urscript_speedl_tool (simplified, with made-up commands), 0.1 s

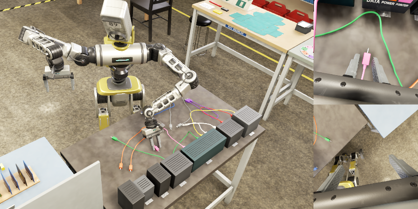R -411 952 1194, 0 100 0, -98 0 -21, 110. L 94 1272 1124, 27 87 -42, -84 0 -54, 30. Base. Camera 1289, 5 65 76, 100 -8 0

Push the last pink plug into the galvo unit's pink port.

right: speedl(in_tool([0.000, 0.000, 0.000, 0.00, 0.00, 0.00]), a=5)
right: rq_move(0)
left: speedl(in_tool([0.000, 0.000, 0.000, 0.00, 0.00, 0.00]), a=5)
left: rq_move(255)
set_base([0.000, 0.000, 0.00])
